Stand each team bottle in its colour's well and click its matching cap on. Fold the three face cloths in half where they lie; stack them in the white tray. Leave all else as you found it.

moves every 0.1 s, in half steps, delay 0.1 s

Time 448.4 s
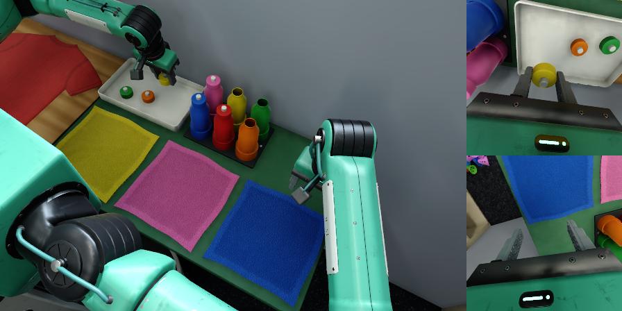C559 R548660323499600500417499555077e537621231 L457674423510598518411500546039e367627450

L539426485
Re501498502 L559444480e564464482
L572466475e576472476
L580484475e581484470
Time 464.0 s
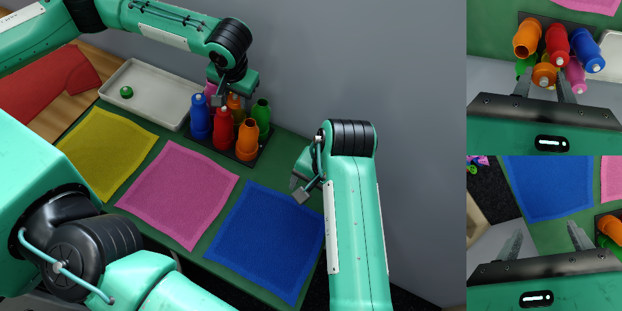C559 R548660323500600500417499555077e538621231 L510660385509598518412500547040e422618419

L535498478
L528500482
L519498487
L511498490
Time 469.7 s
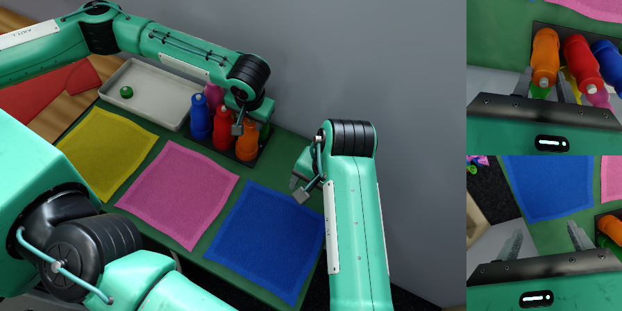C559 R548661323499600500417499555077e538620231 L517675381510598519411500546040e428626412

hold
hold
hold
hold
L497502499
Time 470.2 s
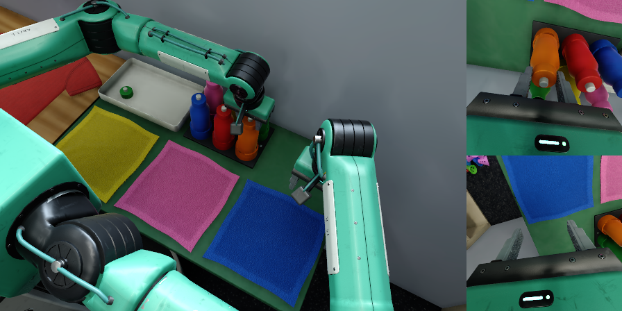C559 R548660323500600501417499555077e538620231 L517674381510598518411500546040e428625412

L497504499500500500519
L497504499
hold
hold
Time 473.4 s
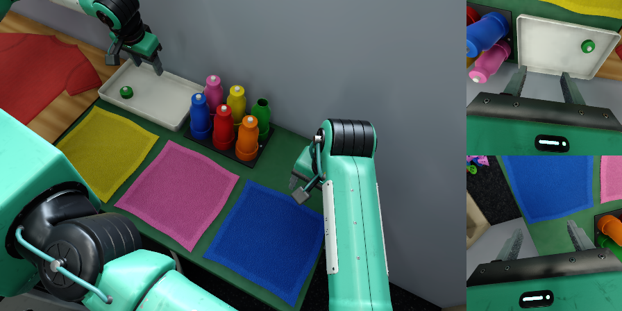C559 R548660323499600501417499555077e537621231 L442661420510598518411501546059e357620452

Re501496504 L422508539e410502503
L424518538e409508499
L433534538
L444548534
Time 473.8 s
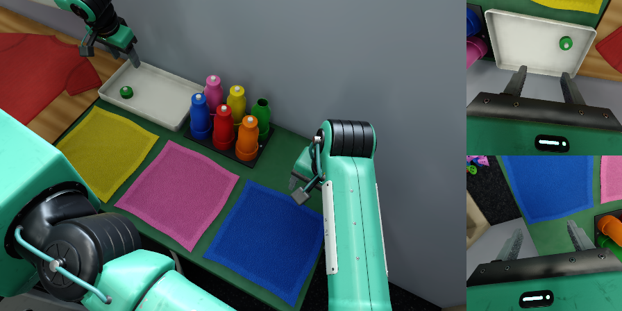C559 R548660323499600501417499555077e537620231 L428665427510598518411500546059e337622451

L457566528
L467574522
L475576519
L480572515
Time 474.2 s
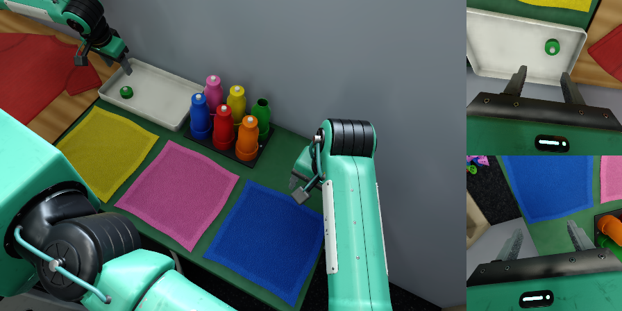C559 R548660323499600501417499555077e537620231 L421682433509598518411500546059e326630449

L485568511
L489564510
L491558505
L494552502
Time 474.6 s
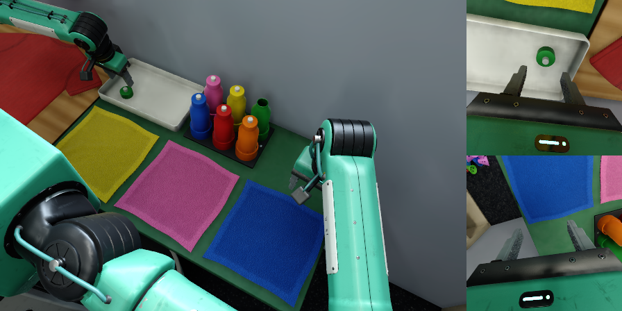C559 R548660323499600500417499555077e537620231 L418698435509598518411500546059e323637448

L498546501
L500538500
L500530500
L498526501
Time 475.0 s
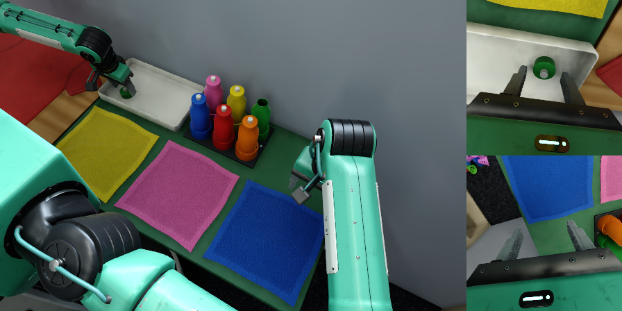C559 R548660323499600500417499555077e537620231 L418706435509598518411500546059e323642447

L498520501
L497514499
L497506499
hold
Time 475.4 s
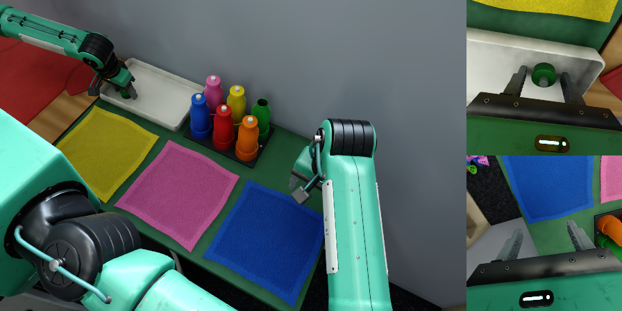C559 R548660323500600500417499555077e537620231 L418709435509598518411500546059e323643447

hold
L498498501500500500460
L498498501500500500460
L498498501500500500460
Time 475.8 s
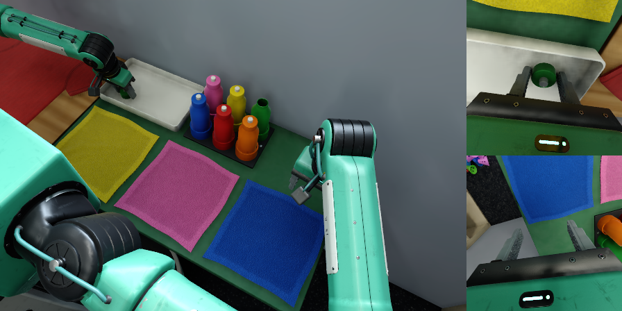C559 R548660323500600500417499555077e537620231 L418709436509598518411500546040e323643447

L497498499500500500490
L497498499500500500490
L497498499500500500490
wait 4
L497492499
L497486499
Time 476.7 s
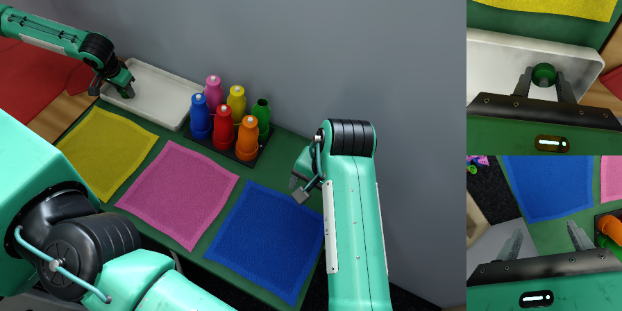C559 R548660323500600500417499555077e537620231 L418708435509598518411499546039e323643447

L497478499
L497470499
L499462496
L500454494
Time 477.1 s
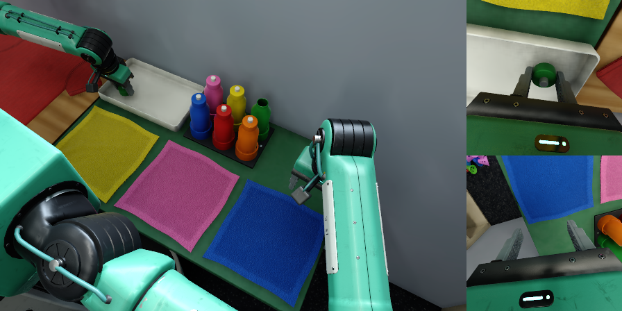C559 R548660323500600500417499555077e537620231 L418703435509598518411500546039e323641447

L505446490
L513442487
L525440479e536474513
L536442471e549476515
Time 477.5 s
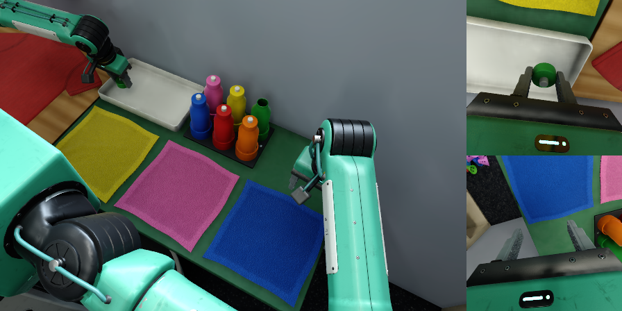C559 R548660323500600500417499555077e537621231 L420692433509598518411500546039e327636449

L547442465e564480514
L552442461e574478513
L554442460e577478510
L554440460e577474508
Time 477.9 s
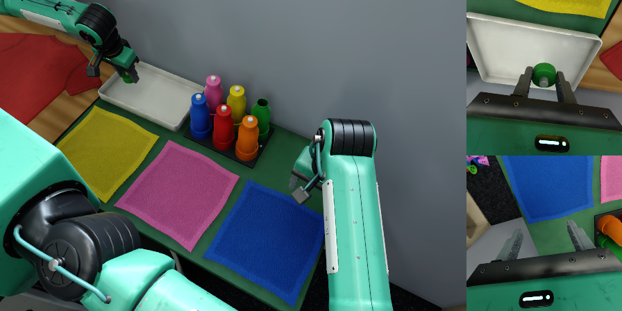C559 R548660323499600500417499555077e537620231 L433677424509598518411499546039e343631451

L554442460
L556442460
L561446462
L564456465499502498500
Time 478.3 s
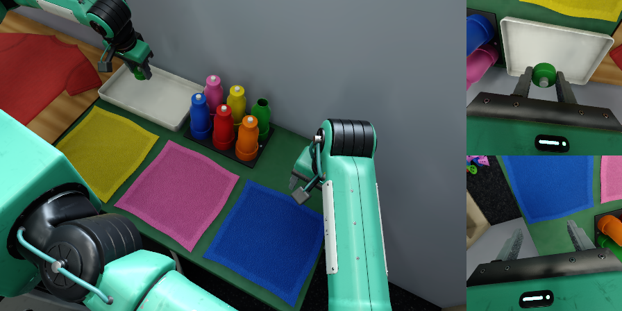C559 R548660323500600500417499555077e538621231 L447665415509598518411499546039e362624451

L572464469
L578476474
L583486478
L585494482e578490474
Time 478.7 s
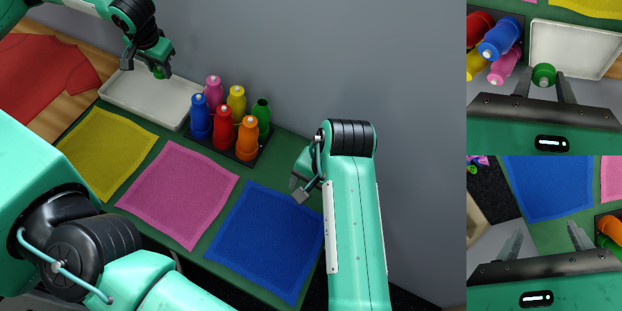C559 R548660323500600500417499555077e538621231 L464659409509598518412500547039e381621446

L585498484501500497500e574490470
Re501498502 L585500484e575492466
L585502484
L585500484
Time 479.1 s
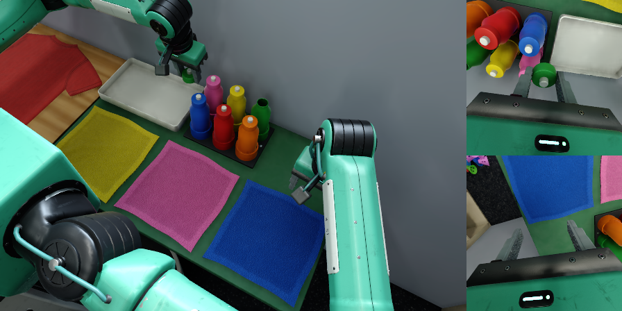C559 R548661323499600500417499555077e537621231 L484659406509598518412500547039e397619439

L585498484
L583500484
L580500486
L574500487
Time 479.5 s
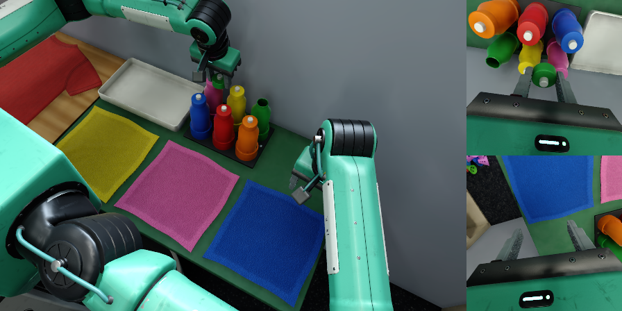C559 R548660323500600500417499555077e537620231 L501659403509598518412500547039e413618428

L568500487e556488447
L559500488
L550498491
L544498493
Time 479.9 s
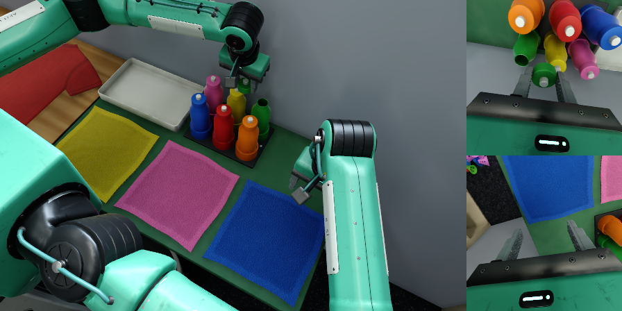C559 R548660323500600500417499555077e538621231 L518660400509598518412500547039e423616417

L536498494
L530498494
L520498495
L513498495
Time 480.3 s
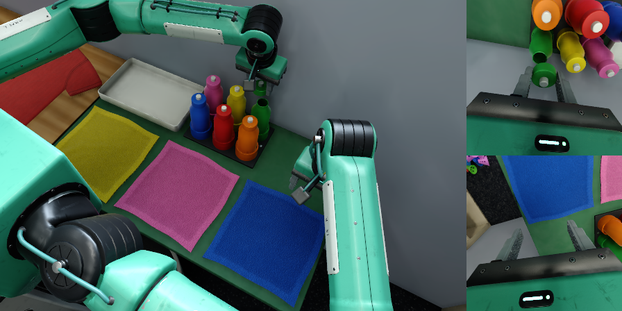C559 R548660323500600500417499555077e538621231 L525660398510598518412500547039e429616410

hold
hold
L496498501
hold
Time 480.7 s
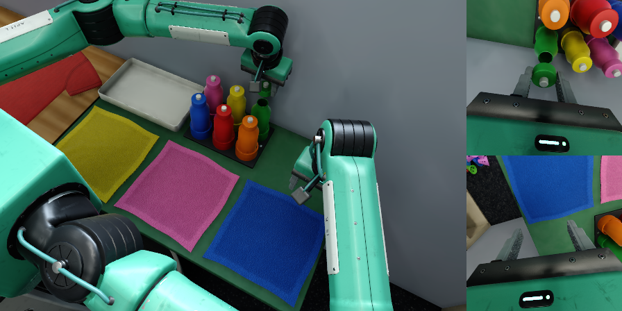C559 R548660323500600500417499555077e538621231 L526660398510598519412500547039e430616409

L497500499
L497508499
L496520499
L496530499
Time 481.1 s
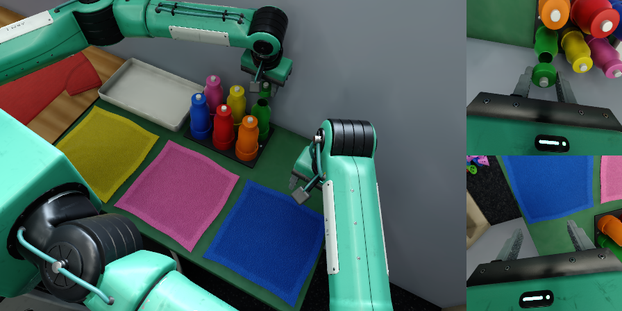C559 R548660323499600501417499555077e538621231 L526662398510598519412500547039e430618409

L496536499
L495532498
L495524498
L496512499
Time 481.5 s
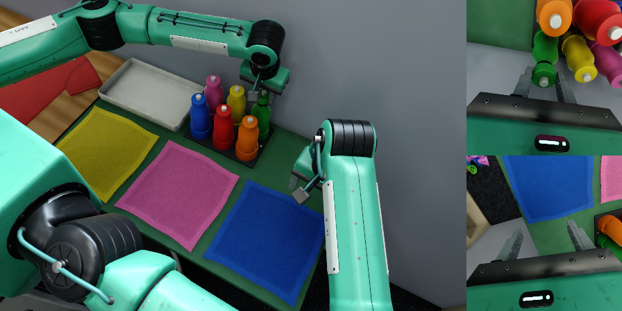C559 R548660323499600500417499555077e538621231 L526670398510598519412500547039e429622410

hold
hold
hold
hold
L497496499
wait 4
L496502501
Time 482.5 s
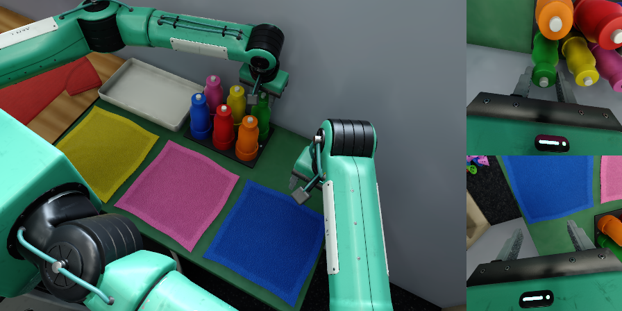C559 R548660323499600501417499555077e538621231 L526670398510598519412500547039e429622410

L496506501
L497506499
L497506499
L497506499
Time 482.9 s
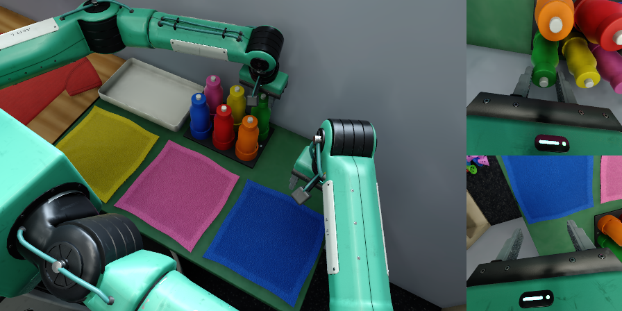C559 R548660323499600501417499555077e538621231 L526672398510598519412500547039e429623410

L496506499
L496506499
L496506499
L497506499
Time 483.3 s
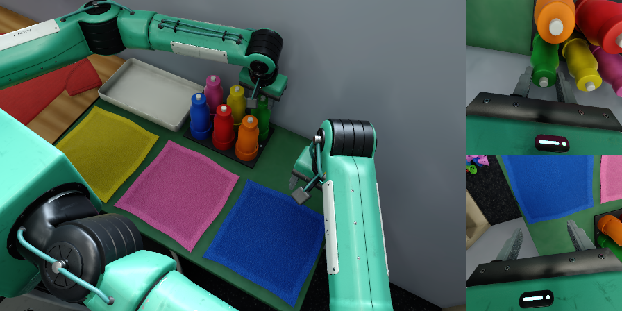C559 R548660323499600500417499555077e538621231 L526674398510598519412500547039e429624410

L497506499
L497506499
hold
L497508499498500501500
hold
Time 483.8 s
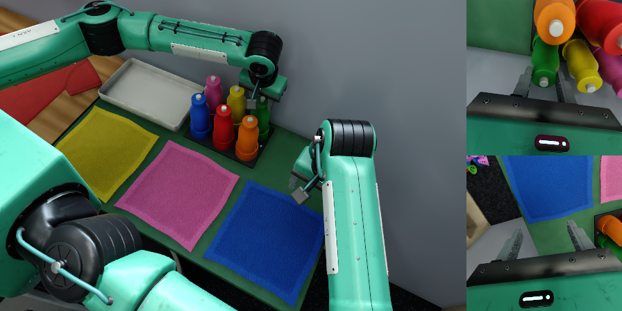C559 R548660323500600501417499555077e538621231 L526674398510598519412500547039e429625410

hold
L497510499
L497516499
L497520499
L497522499
L497524499
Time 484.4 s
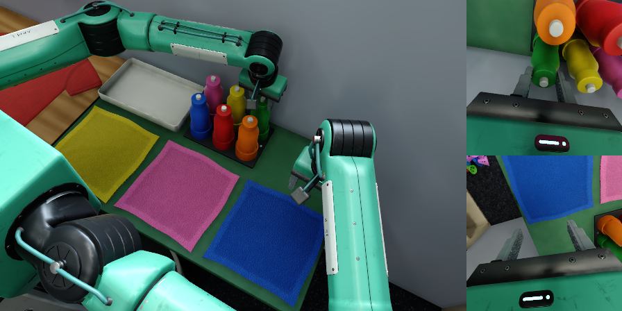C559 R548660322500600501417499555077e538621231 L526674398510598519412500547039e429625410

hold
L497524499
hold
hold
L497526499
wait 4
L498504501498500501500
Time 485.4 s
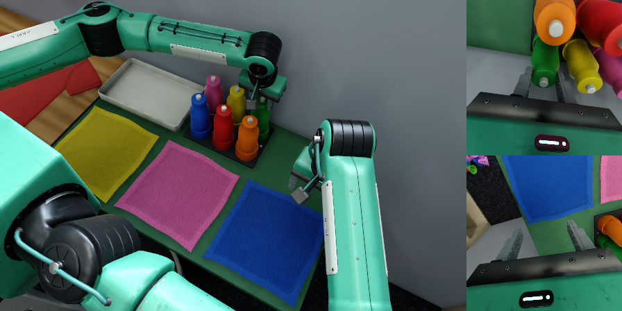C559 R548660322500600501417499555077e538621231 L526674398511598519412501547039e429625410

L497504499499500503500
L497498499
L495492498
L496490499
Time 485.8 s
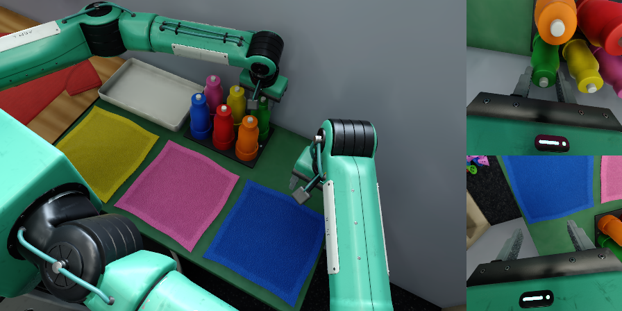C559 R548660323499600500417499555077e538621231 L526674398509598518412500547039e429625410

hold
hold
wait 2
L497502499
L496504499500500500520
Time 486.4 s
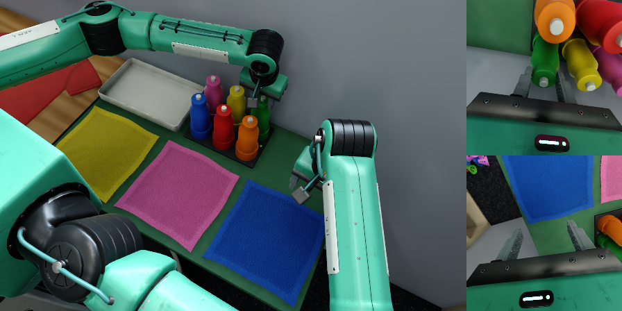C559 R548660323500600501417499555077e538621231 L526674398509598518412500547039e429625410

L496502499
hold
hold
hold
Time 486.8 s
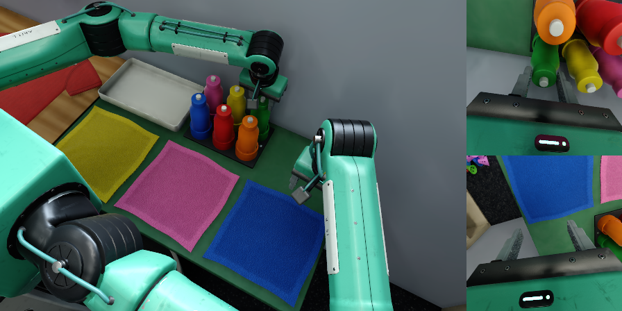C559 R548660323499600501417499555077e538621231 L526674398509598518412500547059e429625410

hold
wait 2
L497484499
L497466499499500498497
L493450498
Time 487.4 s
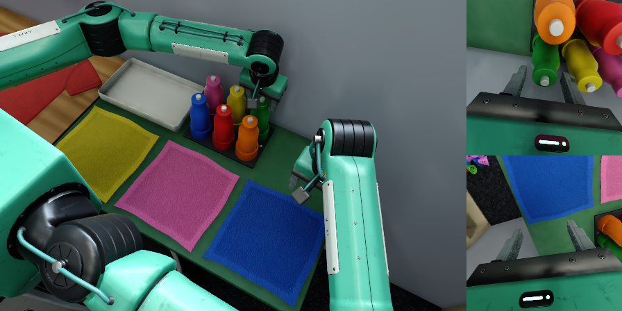C559 R548660323499600500417499555077e538621231 L526672398509598518412500547058e429623410

L487440498
L468444494
L452458491e473478532
L451472493
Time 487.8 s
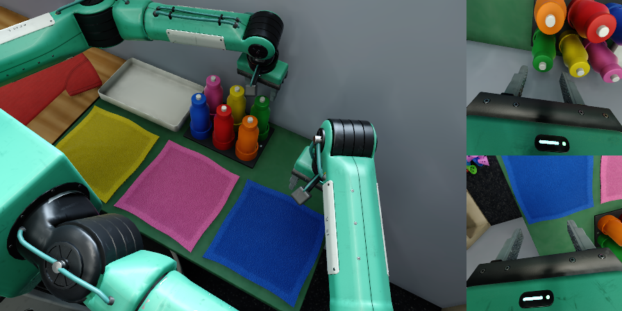C559 R548660323499600501417499555077e538621231 L521661397510598518412500547056e426618415

L462484494
L479494494
hold
hold
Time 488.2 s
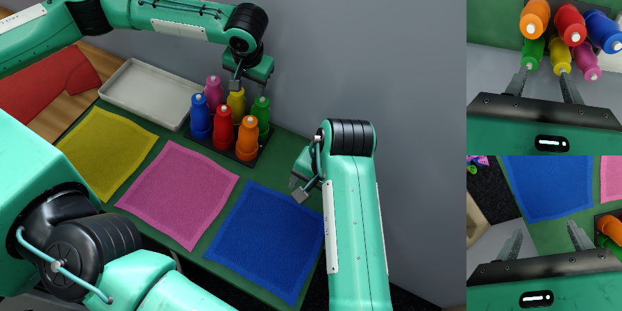C559 R548660323499600501417499555077e538621231 L515658396510598518412500547056e423617418

hold
L496498501 B499500500
B493497502
B481493506
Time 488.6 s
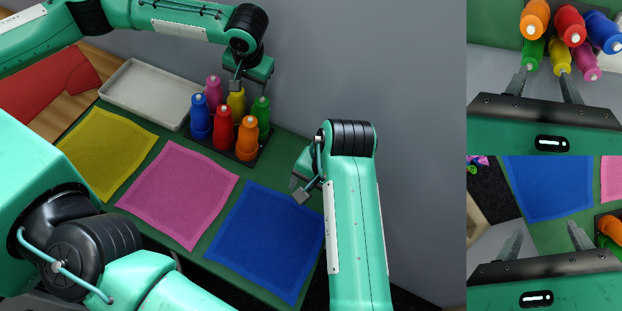C559 R548661322499600500417499555077e537621230 L515658396510598518411500546056e422617417

B468488510
L494492489 B458484513
B451481516
B446479518
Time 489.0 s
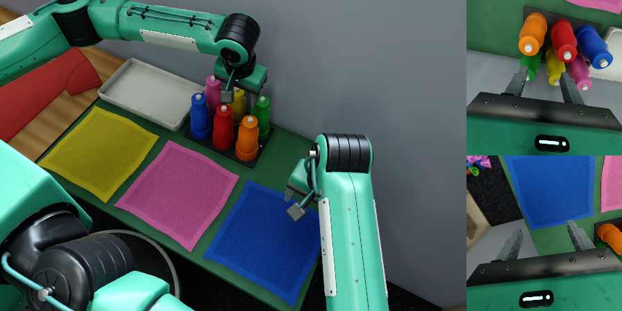C559 R543660311500600501415499553077e536621217 L508657384509598518410500544056e414617400

B444479518
B447480517
B454483514
B463486511
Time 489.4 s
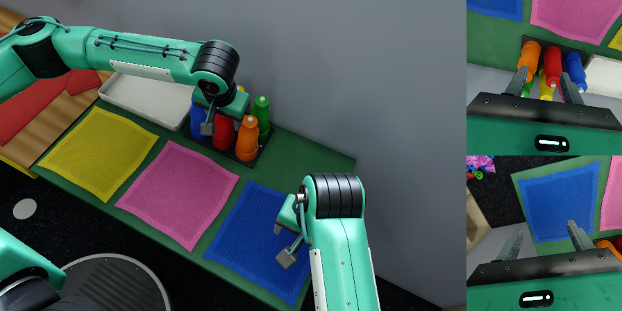C559 R536660293500600501412499547077e535621201 L497657363508598519408500538056e403617377

B474490508
B487495505
hold
hold
